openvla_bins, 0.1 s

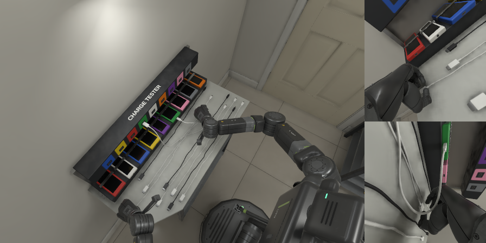R 131 -40 1197, 46 -14 88, -77 -55 31, 11, tips 17 29 106, 17 65 107, 7 43 75, -10 40 66, -21 39 59. L -218 395 972, 1 48 88, 82 50 -28, 5, tips 18 -33 106, 18 -62 108, 6 -43 74, -10 -40 66, -21 -39 60. Base. Camera 1049, -1 -48 -88

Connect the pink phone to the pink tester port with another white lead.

128 128 129 128 128 128 29 128 128 128 128 128 128 128 128 128 128 128 128 128 128 128 129 129 130 128 128 128 13 128 128 128 128 128 128 128 128 128 128 128 128 128 128 128 128 128 128
